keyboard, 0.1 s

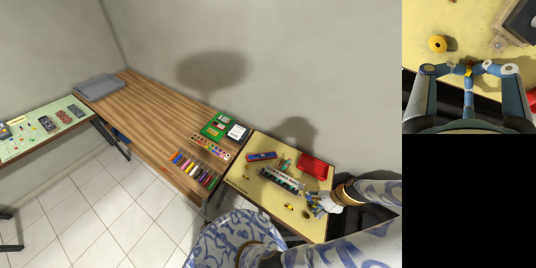R 540 717 138, 1 100 0, 60 0 80, 12, tips 0 -14 132, 13 7 132, -11 6 131. Base. Camera 1504, 0 77 63, 100 0 0

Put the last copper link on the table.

> f1 x12 thumb 0 -2 2 index 3 2 2 middle -2 2 2
